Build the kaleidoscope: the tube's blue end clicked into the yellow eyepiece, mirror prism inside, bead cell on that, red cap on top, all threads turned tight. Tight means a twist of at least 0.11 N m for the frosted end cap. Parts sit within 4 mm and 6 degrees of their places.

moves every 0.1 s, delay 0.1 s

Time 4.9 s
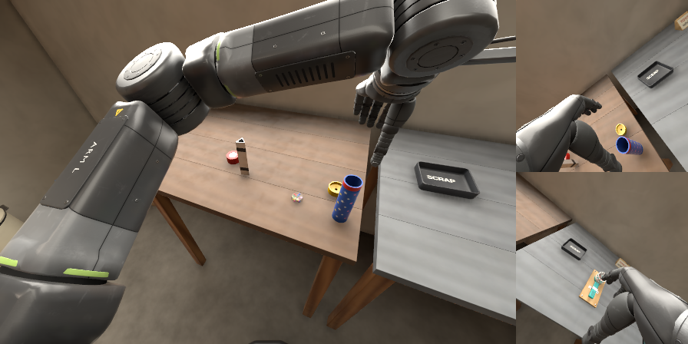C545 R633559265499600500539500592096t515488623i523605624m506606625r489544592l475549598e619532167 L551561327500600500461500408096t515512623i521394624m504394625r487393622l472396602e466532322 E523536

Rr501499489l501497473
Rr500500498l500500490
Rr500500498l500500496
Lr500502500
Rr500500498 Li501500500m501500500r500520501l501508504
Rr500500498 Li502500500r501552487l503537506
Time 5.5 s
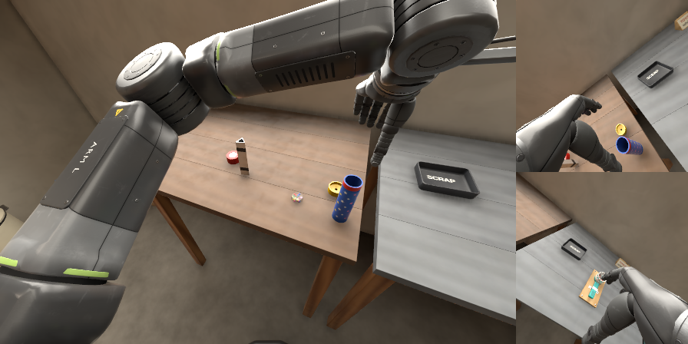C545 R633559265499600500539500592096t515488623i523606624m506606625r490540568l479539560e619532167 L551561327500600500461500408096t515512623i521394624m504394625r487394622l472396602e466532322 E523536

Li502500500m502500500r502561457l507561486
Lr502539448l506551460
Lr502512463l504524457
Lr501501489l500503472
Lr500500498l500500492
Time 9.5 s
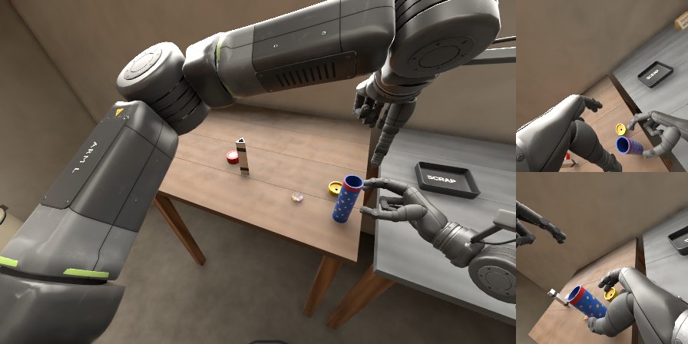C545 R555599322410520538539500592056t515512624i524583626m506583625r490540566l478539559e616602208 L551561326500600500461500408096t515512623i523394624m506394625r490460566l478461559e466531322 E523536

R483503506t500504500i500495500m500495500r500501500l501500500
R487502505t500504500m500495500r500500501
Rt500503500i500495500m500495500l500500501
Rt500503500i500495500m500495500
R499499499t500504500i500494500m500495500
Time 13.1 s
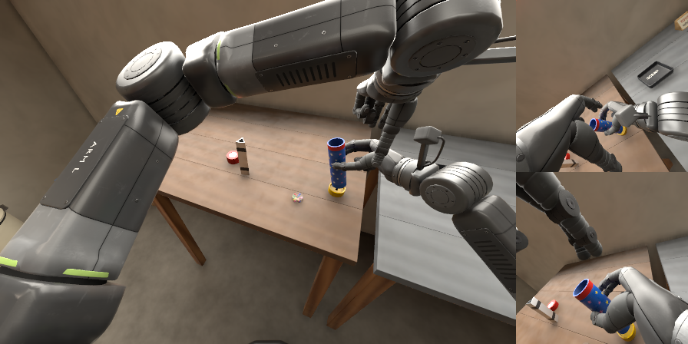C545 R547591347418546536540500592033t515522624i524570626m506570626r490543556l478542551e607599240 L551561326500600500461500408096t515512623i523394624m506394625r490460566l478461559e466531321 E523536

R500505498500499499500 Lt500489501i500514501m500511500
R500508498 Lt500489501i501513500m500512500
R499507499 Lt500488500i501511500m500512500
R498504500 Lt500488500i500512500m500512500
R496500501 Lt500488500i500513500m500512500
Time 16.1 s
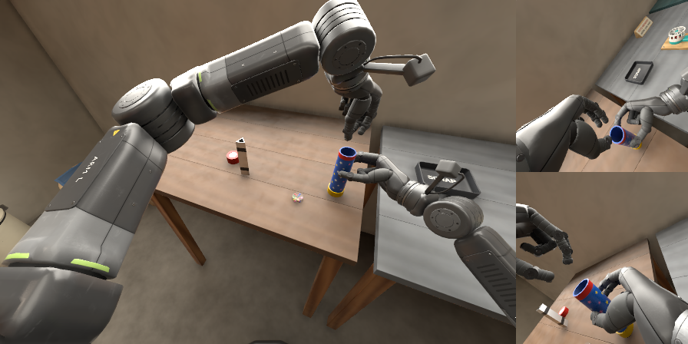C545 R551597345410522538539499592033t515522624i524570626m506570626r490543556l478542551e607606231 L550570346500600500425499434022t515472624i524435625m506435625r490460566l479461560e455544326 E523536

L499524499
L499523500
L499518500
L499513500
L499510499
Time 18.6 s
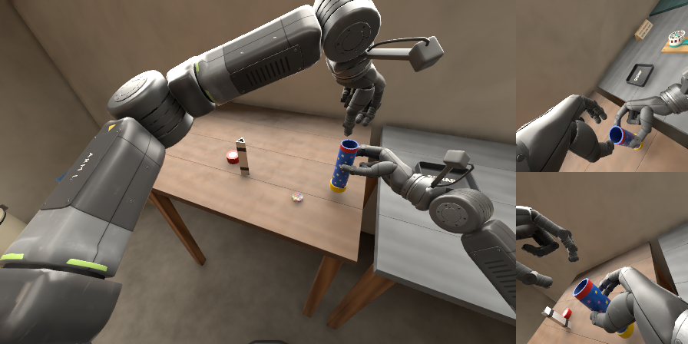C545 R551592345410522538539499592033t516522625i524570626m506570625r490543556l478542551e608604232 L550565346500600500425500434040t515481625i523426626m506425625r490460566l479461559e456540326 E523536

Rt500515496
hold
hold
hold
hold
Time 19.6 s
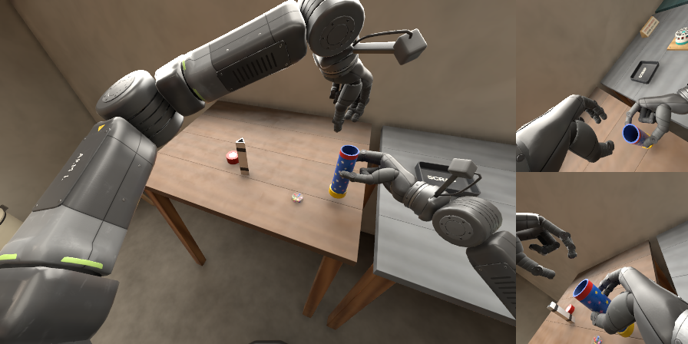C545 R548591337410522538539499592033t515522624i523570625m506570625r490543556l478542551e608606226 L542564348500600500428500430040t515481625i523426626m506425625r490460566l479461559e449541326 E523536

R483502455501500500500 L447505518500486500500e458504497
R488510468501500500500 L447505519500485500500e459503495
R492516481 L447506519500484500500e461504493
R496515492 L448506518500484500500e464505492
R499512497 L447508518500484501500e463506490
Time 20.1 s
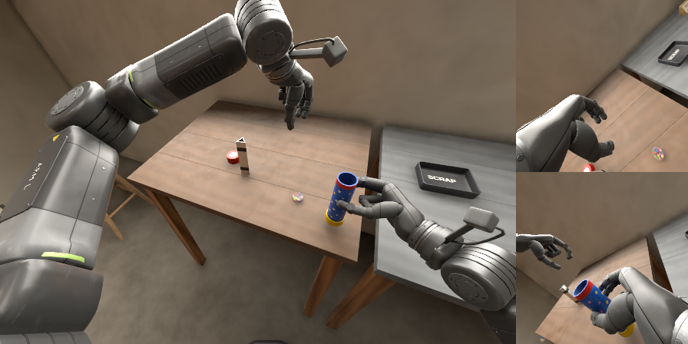C545 R542593319411522539540498592033t515522624i523570625m506570625r490543556l478542551e607613211 L517567358501600500447500415040t515481625i523426626m506425625r490460566l479461559e429543325 E523536

R500510499 L448510518500485501500e465507489
R500508499 L449510518500486500500
L453513516500488500500
L458515514500490501500
L471516509500493501500
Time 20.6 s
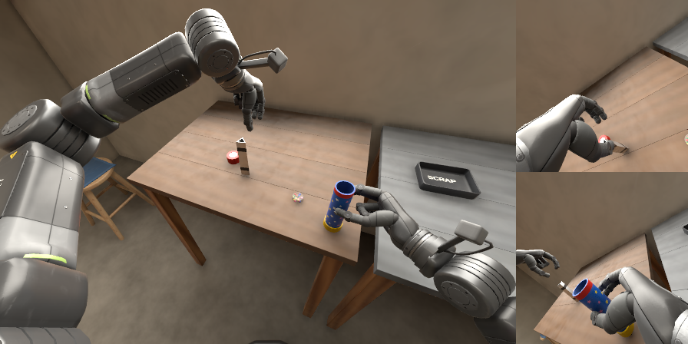C545 R541598318411521539540498592033t515522624i524570625m506570625r490543556l478542551e607614209 L492572368501600500470500405040t515481625i523426626m506425625r490460566l479461559e412547319 E523536

L483514505500495500500
R500502499 L494508501
hold
L501499499
hold
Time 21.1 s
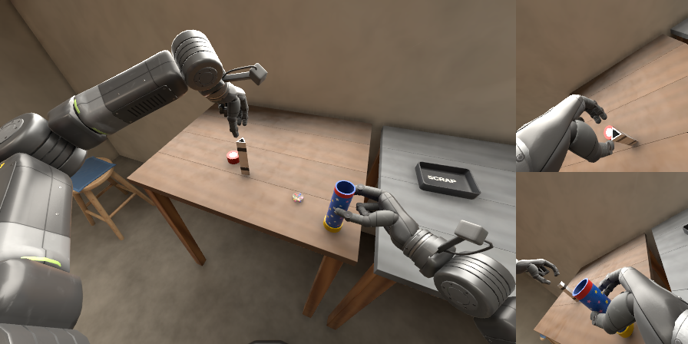C545 R542598318411521539540497592033t516522624i524570625m506570625r490543556l478542551e607613209 L483578371500600500477500403040t515481625i523426626m506425625r490460566l479461559e406550317 E523536

hold
L500499499
hold
L501499499
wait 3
L500509499t500496500i500504500m500502500
L501518499t500494500i500506500m500505500
L501523499i500506500
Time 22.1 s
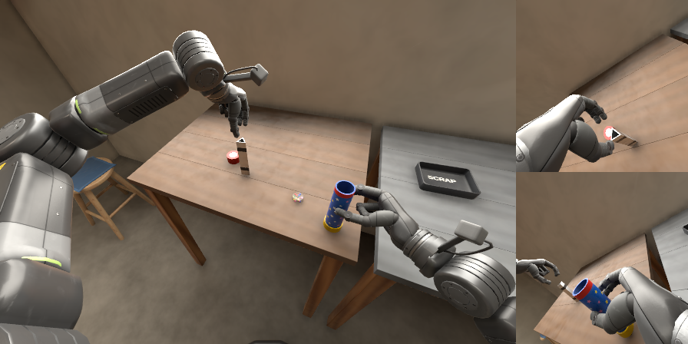C545 R542598318411521539540497592033t516522624i524570625m506570625r490543556l478542551e607613209 L484579371500600500477500403039t515480625i523427626m506426625r490460566l479461559e407551317 E523536

L501520499t500495500i500506500m500505500
L500518499t500495500i500506500m500505500
L500515499t500495500i500506500m500505500e498503499
L500508499t500495500i500507500m500505500
Lt500495500i500507500m500505500
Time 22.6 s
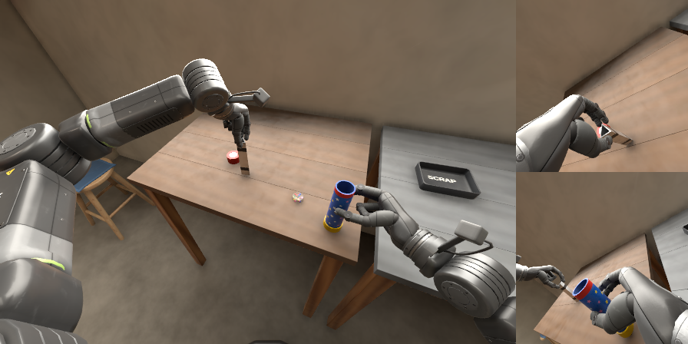C545 R542598318411521539540497592033t516522624i524570625m506570625r490543556l478542551e607613209 L484590371500600500477500403021t515471625i523437626m506434625r490460566l479461559e405555317 E523536

L500499499t500495499i500507499m500505500
Lt500500499i500507499m500505500
Li500507500m500499500
Lt500497499i500502499m500501499
Lt501491498i499501498m500502499r500500498l500499499
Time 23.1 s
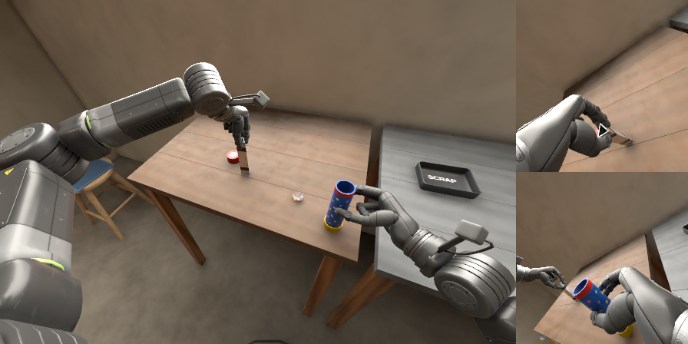C545 R542598318411521539540497592033t516522624i524570625m506570625r490543556l478542551e607613209 L484590371500600500477500403013t515470624i524445626m506440626r490460566l479461559e405554316 E523536

Lt501493499r500500497l500499498
Lr500500497l501500497
Li499503499r500500497l501500498
Ll500499498
hold
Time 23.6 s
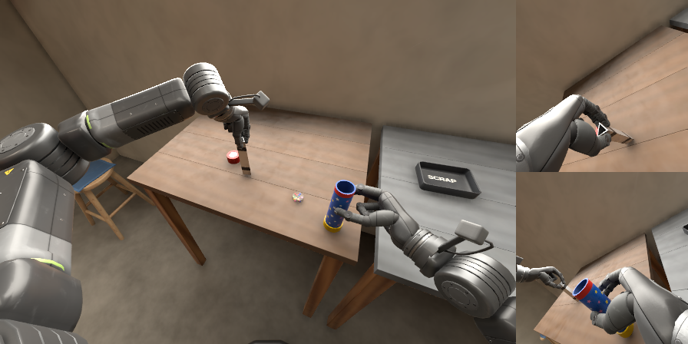C545 R542598318411521539540497592033t516522624i524570625m506570625r490543556l478542551e607613209 L484591371500600500477500403012t515468624i524444625m506439625r490460562l479461556e405554316 E523536

Lm500504499r500499498l500499499
Rt499514497m500492497 L501493498500501501500l500500499
L502482497501502501500
L507470491502503501500
L515462483503505501500t501494498r499499499
L524460473504508501500l500500499
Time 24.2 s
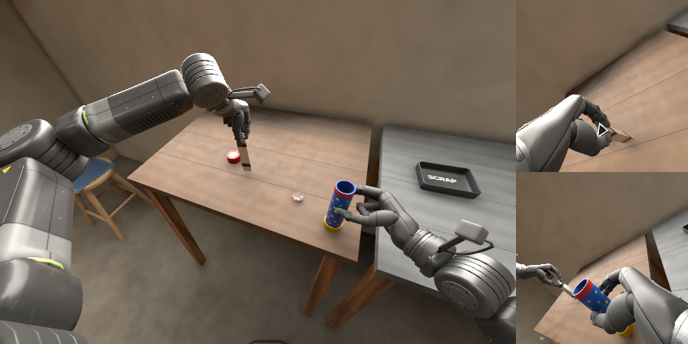C545 R542598318410521539540498592033t516522624i524570625m507570625r490543556l478542551e607613209 L485585369499600501475501403011t515468624i524444625m506439626r490459560l478460554e406552317 E523536

L530462467505509501500
L532467463506510501500t501494499m500504498e518483507
L534469462506511501500e520481507
L535472461506511501500r500500499e521481507
L535475460506511501500
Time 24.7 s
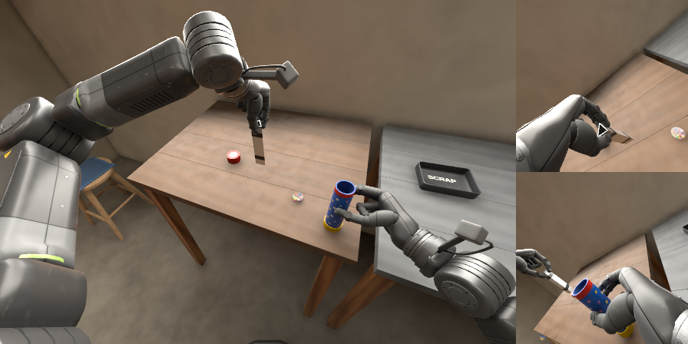C545 R542598318410521539540498592033t516522624i524570625m507570625r490543556l478542551e607613209 L499568354499599510460509409011t515468624i524444625m506440625r490458559l478460554e414545320 E523536

L536477459507511500500l501499499
L536478459507512500500
L536478459506512499500
L536480459506511499500e533480503
L537481458506510499500
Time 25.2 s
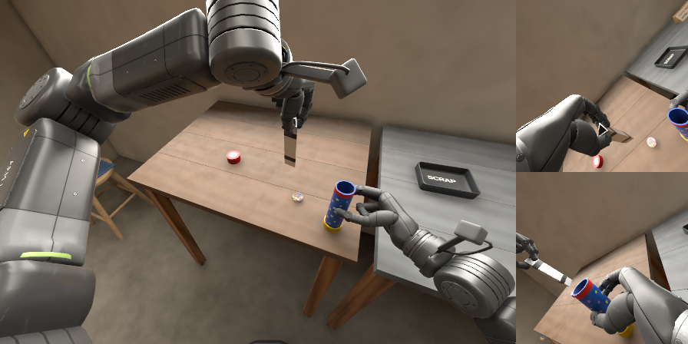C545 R542598318410521539540498592033t516522624i524570625m507570625r490543556l478542551e607613209 L516556335501598522443519420011t515468624i524444625m506440625r490458558l479459553e428536323 E523536

L536483458506510499500
L535487460505509499500
L532491463504508499500
L525498471503506499500
L516504481
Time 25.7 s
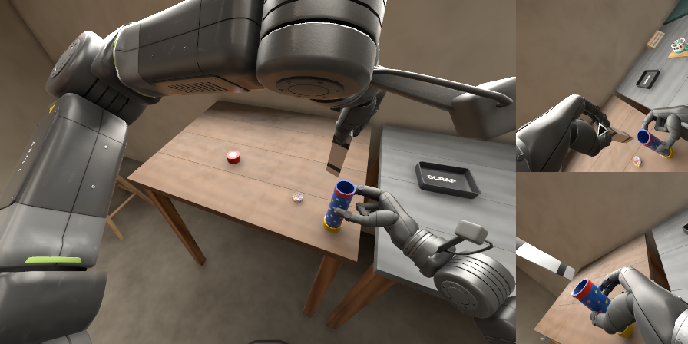C545 R541598318410521539540498592033t516522624i524570625m507570625r490543556l478542551e607614209 L534549315507595530431526432011t515468624i524444625m506440625r490458558l479459553e447527323 E523536

L507506490501502499500e510498498
L502504496
hold
hold
hold
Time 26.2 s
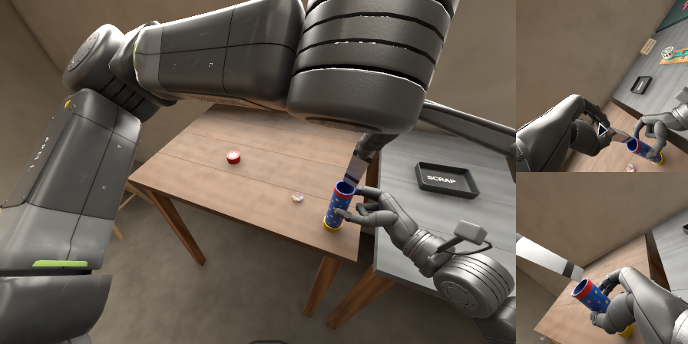C545 R541598318410521539540498592033t516522624i524570625m507570625r490543556l478542551e607614209 L539551310509594532429528435011t515468624i524444625m506440625r490458558l479459553e452526322 E523536

hold
hold
hold
L498499499
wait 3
L500503499502498502500
L501507498503497504500
L502507496503498504500
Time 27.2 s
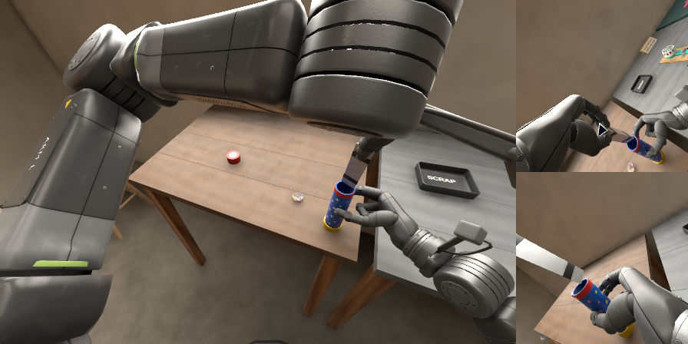C545 R541598318410521539540498592033t516522624i524570625m507570625r490543556l478542551e607614209 L539552310507594533430528435011t515468624i524444625m506440625r490458558l479459553e452526322 E523536

L502504496
hold
L498500499498500499500
L494499503495500496500
L490499508493501493500
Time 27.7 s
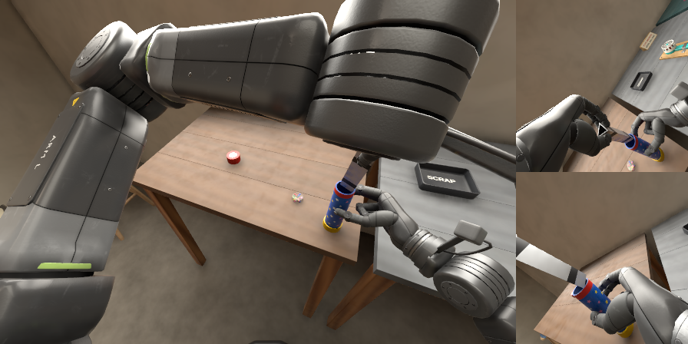C545 R541598318410521539540498592033t516522624i524570625m507570625r490543556l478542551e607614209 L539554309505594533430527434011t515468624i524444625m506440625r490458558l479459553e455526322 E523536

L487499509493502492500
L488499507494501493500
L490499502496501496500
L493499498
L495499498499500500500
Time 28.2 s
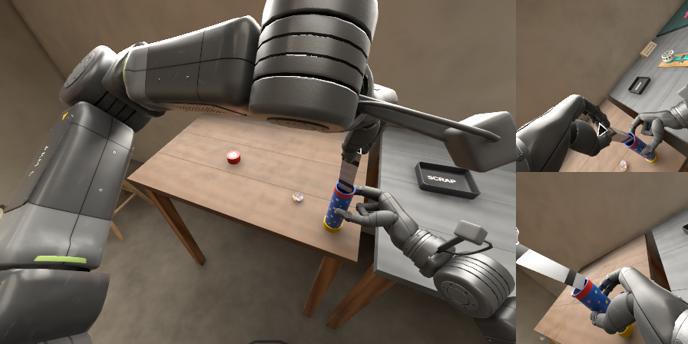C545 R542598318410521539540498592033t516522624i524570625m507570625r490543556l478542551e607614209 L535554312515596524431527433011t515468624i524444625m506440625r490458558l479459553e445532324 E523536

L498498499498500502500
L502497504495500505500
L507497508492500508500
L509498509491500509500
L509499509492500508500
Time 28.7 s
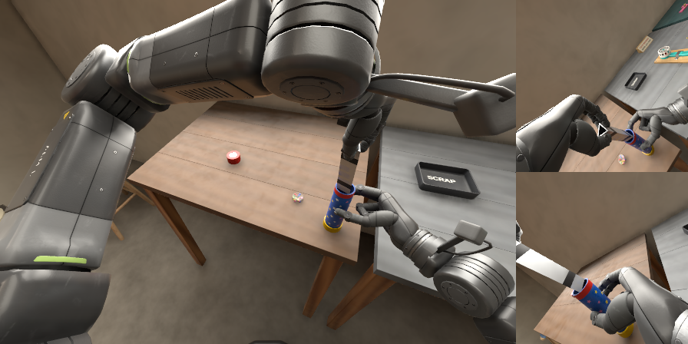C545 R541598318410521539540498592033t516522624i524570625m507570625r490543556l478542551e607614209 L536554314507598516430517431011t515468624i524444625m506440625r490458558l479459553e446532324 E523536

L507501507495500506500
L505503505496500504500t500493498
L503503502
hold
L499499500
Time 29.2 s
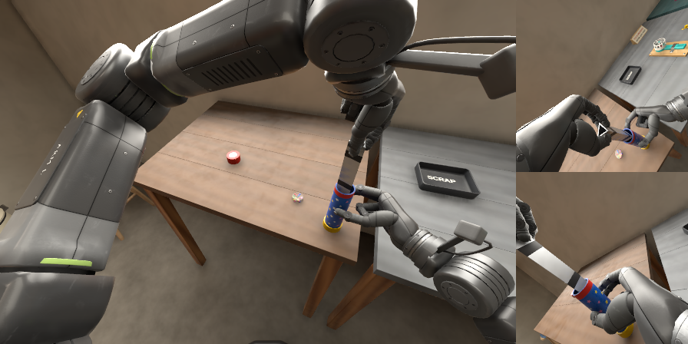C545 R541598318410521539540498592033t516522624i524570625m507570625r490543556l478542551e607614209 L539555316499600508429505430011t515468624i524444625m506440625r490458558l479459553e451532324 E523536

hold
hold
L502505502498500503500
L505511505495500505500
L506518506495500505500e507505501
L503522504497500503500
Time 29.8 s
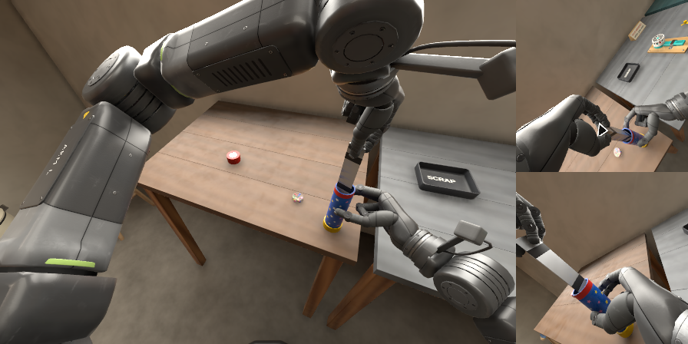C545 R541598318410521539540498592033t516522624i524570625m507570625r490543556l478542551e607614209 L540558318495600504429500430011t515468624i524444625m506440625r490458558l479459553e453532325 E523536

L500527501
L499532500
L499534500
L499532500
L499524499
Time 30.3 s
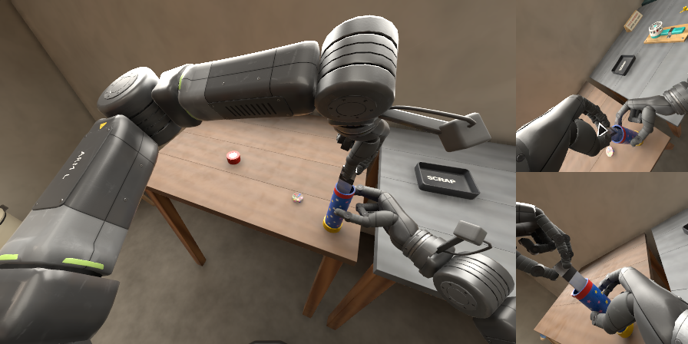C545 R541598318410521539540498592033t516522624i524570625m507570625r490543556l478542551e607614209 L540573318493600503429497430011t515468624i524444625m506440625r490458558l479459553e453539326 E523536

L499517499
L499511499
L499510499t501495499i500502500m500503499
Lt500498500i500501500m500501500
L499502500t500501500i500499500m500499500
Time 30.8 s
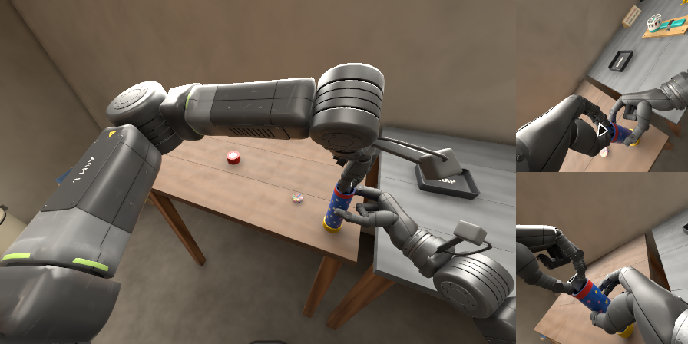C545 R541598318410521539540498592033t516522624i524570625m507570625r490543556l478542551e607614209 L540581318493600503429497430011t515468624i524444626m506439625r490458558l479459553e452545327 E523536

Lt500501500i500498500
Lt500502500i500497500m500498500
Lt500502500i500496500m500497500
Lt500505500i500491500m500494500r500500501l500500501
Li501486500m500492500r500501504
Li500485501m500492500r500501505l500501502
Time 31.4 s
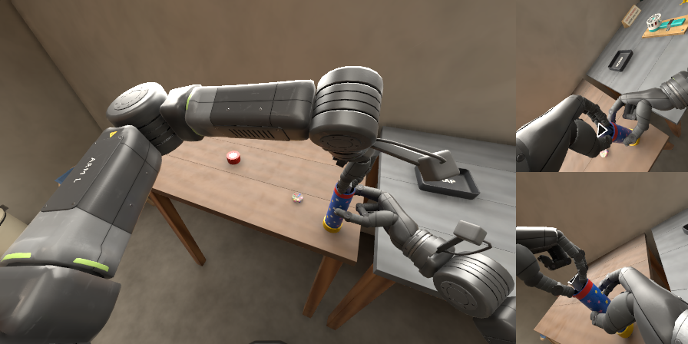C545 R542598318410521539540498592033t516522624i524570625m507570625r490543556l478542551e607614209 L540582318493600503429497430018t515472625i524442624m506436625r490458559l478459553e452545327 E523536

Rt498514497 Li500485501m500494500r500501505l501502503
Li499494501m500501500r500501503l501502503
Li500503500r500500502l501501503
Li500506500m500503500l500500502
Lr500500501l500500502
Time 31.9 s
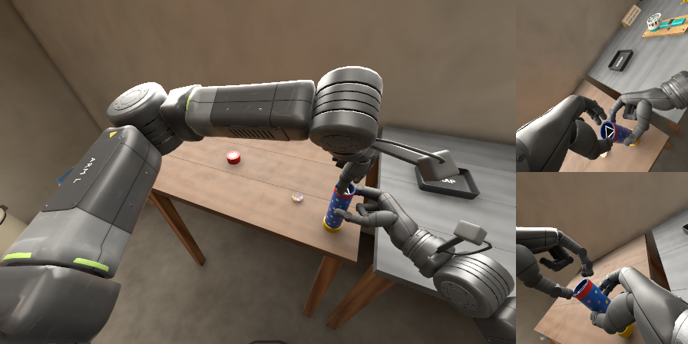C545 R541598318410521539540498592033t515522624i524570625m507570625r490543556l478542551e607614209 L540582319493600503429497430031t515475625i523427625m506430625r490460565l479461557e452545327 E523536

hold
hold
L499489500499501500500t500506500i500494500m500494500l500500501
L497481501t500511500i500489500m500489500
L492478508500503499500
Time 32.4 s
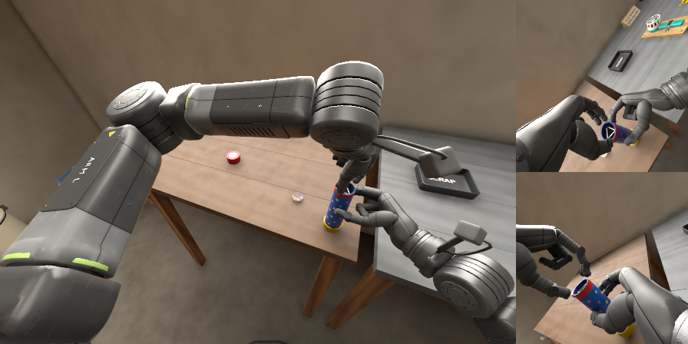C545 R541598318410521539540498592033t515522624i524570625m507570625r490543556l478542551e607614209 L540579318493600502428497431035t515478625i523428625m506428625r490460566l478461559e452545327 E523536

L485484516500505499500
L476495526500508499500e466504500
L470508532499510498500
L467521534499512498500
L469531532499513498500
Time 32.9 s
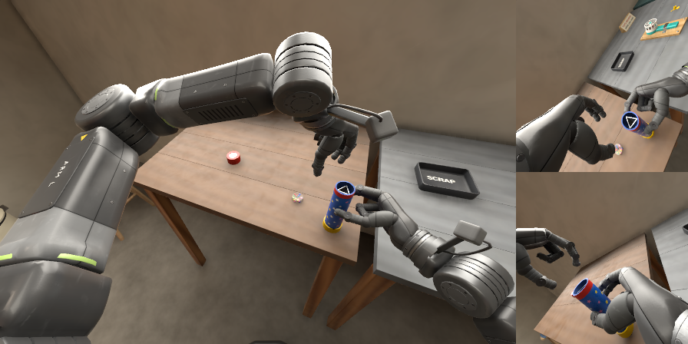C545 R541598318410521539540498592033t515522624i524570625m507570625r490543556l478542551e607614209 L531577330496600502420498440050t515486625i523421625m506420625r490460566l478461560e440545327 E523536

L476540526499513498500
L482546520499513498500
L488548512499511498500
L493544506499509498500e486522495
L497534502499507499500e491516496
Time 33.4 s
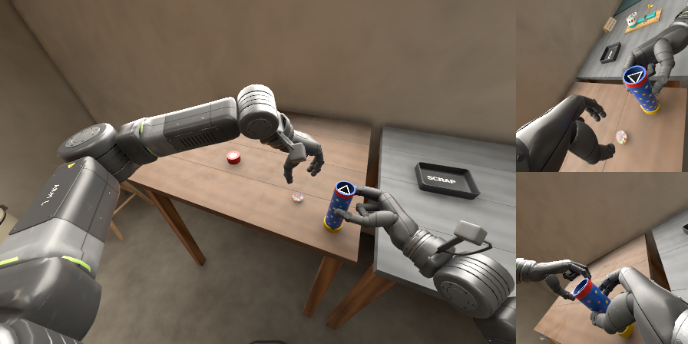C545 R542598318410521539540498592033t515522624i524570625m507570625r490543556l478542551e607613209 L522598340499600500409499458050t515486625i523421625m506420625r490460566l478461560e423560324 E523536

L498523501e496510498
L499511500500502500500
hold
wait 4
L501499499
hold
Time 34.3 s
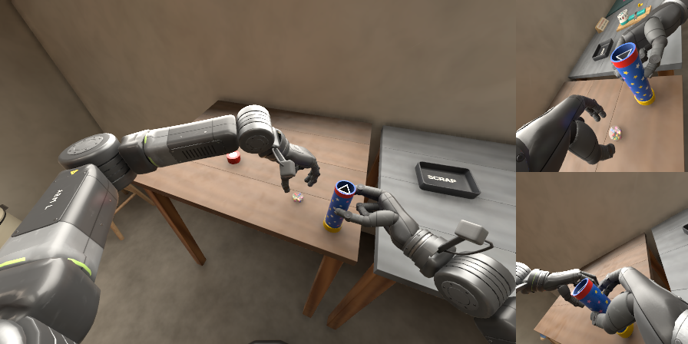C545 R541598318410521539540498592033t515522624i524570625m507570625r490543556l478542551e607613209 L521607341499600500407499463050t515486625i523421625m506420625r490460566l478461560e421565323 E523536

hold
hold
L500509499t500496500i500502500m500502500
L501519499500500499500t501495499i500501500m500501500
L501523499t501491499i500503500m500503500r500500497l501499498
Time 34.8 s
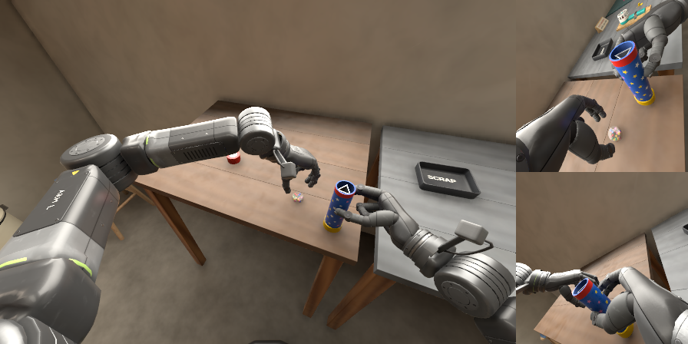C545 R541598318410521539540498592033t515522624i524570625m507570625r490543556l478542551e607613209 L521609341499600500407499463047t515484625i523422625m506421625r490460566l478461560e421565323 E523536

L500520499t500497500i500504500m500504500r500500501l501500500
L500517499t500497500i500504500m500505500r500500501
L500516499t500498500i500505500m500505500l500500501
L500509500t500497500i500504500m500505500
L499504499501500500500t500497500i500504500m500505500
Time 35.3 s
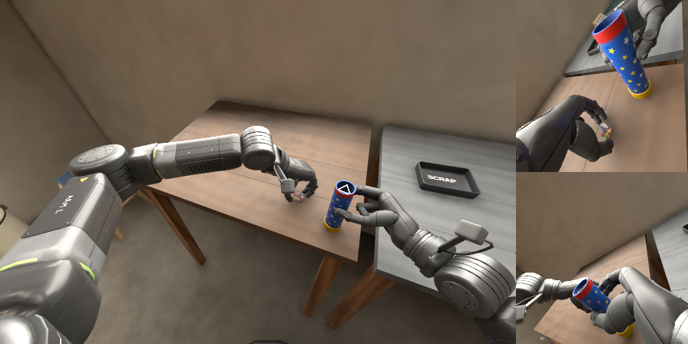C545 R541598318410521539540498592033t515522624i524570625m507570625r490543556l478542551e607613209 L522619340500600500407500463035t515477624i523428625m506428625r490460566l479461560e421570322 E523536

Lt500497500i500504500m500505500
Lt500497500i500504500m500505500
Lt499500500i500504500m500500501
Lt500502500i500504500m500499500
Lt500499500i501500500m500502499
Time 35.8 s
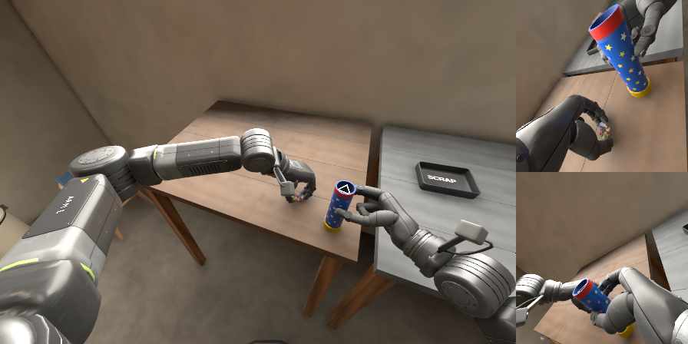C545 R541598318410521539540498592033t515522624i524570625m507570625r490543556l478542551e607613209 L522619340500600500407500463028t515476624i524433625m506432626r490460566l479461560e421571322 E523536

Lt501493499i500501500m500504499r500500499l500500499
Lr500500497l500500497
Li499502499
Lt500495499r500500497l501500497
L500492500r500500497l501499498
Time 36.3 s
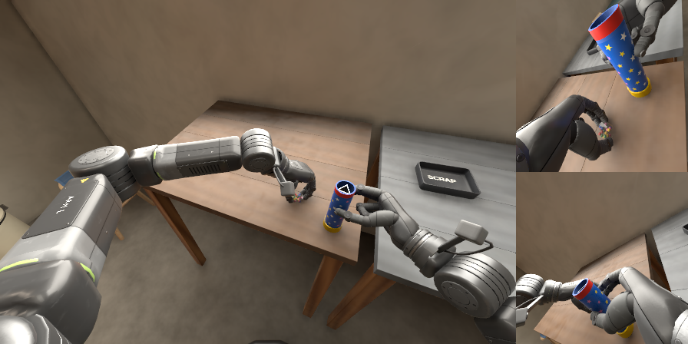C545 R541598318410521539540498592033t515522624i524570625m507570625r490543556l478542551e607613209 L522619340500600500407500463027t515475624i524433625m506433625r490460563l479461557e421571322 E523536

L500480499l500499498
L501464499e501482503
L501451498r500499499e502476504
L503441496t500494499r500499499l500500499e505472505
L505439492m500504499r500499499e508473505
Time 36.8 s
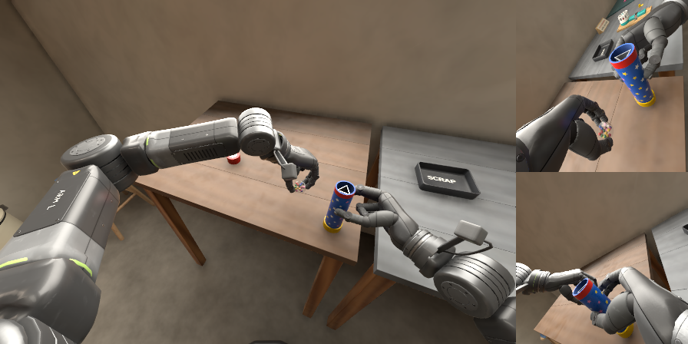C545 R542598318410521539540498592033t515522624i524570625m507570625r490543556l478542551e607613209 L522604340500600501407501463027t515475624i523433625m506433625r490459560l478460555e421565323 E523536

L508440488r500499499e513472505
L512443484500500500500r500499499e517472505
L519449477
L526458469
L531473463
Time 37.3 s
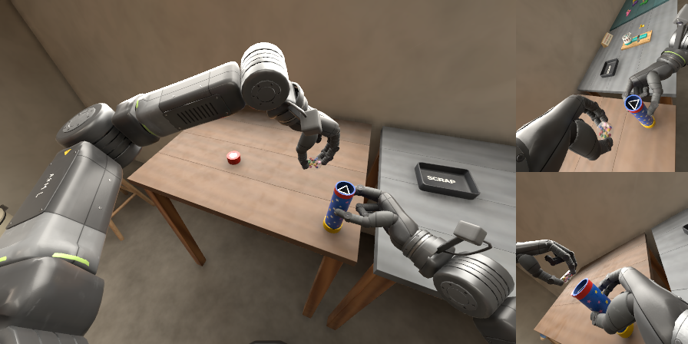C545 R542598318410521539540498592033t515522624i524570625m507570625r490543556l478542551e607614209 L528577333501600501407501463027t515475624i523433625m506433626r490458559l478460554e428552326 E523536

L531492463501500500500
L525506470
L515515481
L506514491
L501509496
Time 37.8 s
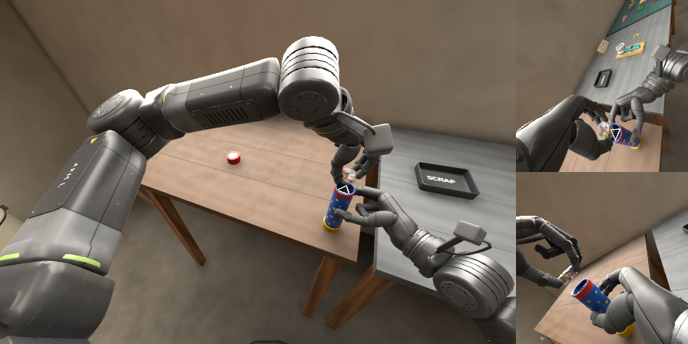C545 R541598318410521539540498592033t515522624i524570625m507570625r490543556l478542551e607614209 L540577319500600502407501463027t515475624i523433625m506433626r490458559l478460554e442548328 E523536

hold
L499499500
hold
hold
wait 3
Le498497500
